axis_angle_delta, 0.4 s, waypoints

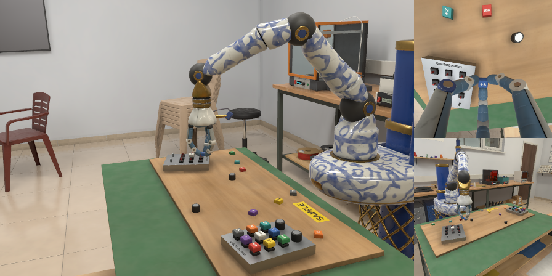R 560 -114 89, 0 0 -100, 63 78 0, 18, tips 0 -17 146, 16 9 146, -14 8 146. Base. Camera 892 1092 462, -27 -93 -25, -96 28 -4

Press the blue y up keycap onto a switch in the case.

position: 4.1 -8.8 -0.1; rotation: -0.06 -0.04 -1.00 7.8; gripper: 0.3; thumb: 0.0 0.5 -0.2; index: -0.7 -0.5 -0.3; middle: 0.5 -0.2 -0.2
base: 0.0 0.0 0.0
